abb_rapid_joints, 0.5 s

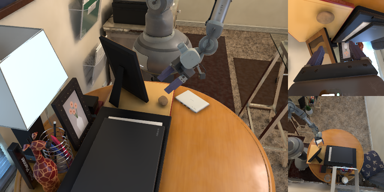R joints -115 51 -41 122 -36 31 136, 253 344 893, 73 -23 -65, 32 95 3, 80. Torso joints 113. Camera 758 949 1468, -43 -64 -63, -83 55 0
MoveAbsJ [-115.4,50.8,-41.1,122.3,-36.1,31.0,136.5], vmax, fine, tool0;
g_MoveTo 79.9;
Set_torso [112.8];

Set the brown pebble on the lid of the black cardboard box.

MoveAbsJ [-114.8,60.2,-36.8,120.5,-32.1,27.7,140.6], vmax, fine, tool0;
